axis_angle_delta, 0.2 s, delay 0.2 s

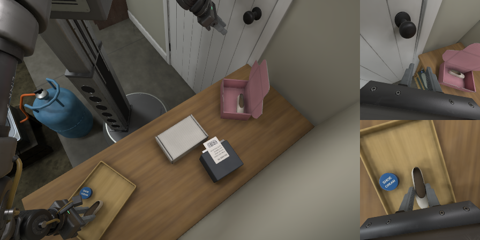R 22 -637 27, 27 10 -96, 78 -60 16, 29. L 496 86 214, 75 4 -66, 6 -100 0, 30. Base. Camera 329 -600 767, 0 42 -91, 100 4 2

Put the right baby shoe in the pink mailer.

right position: 0.5 0.4 4.2; rotation: -0.06 0.11 0.99 0.1; gripper: 2.7
base: 0.0 0.0 0.0
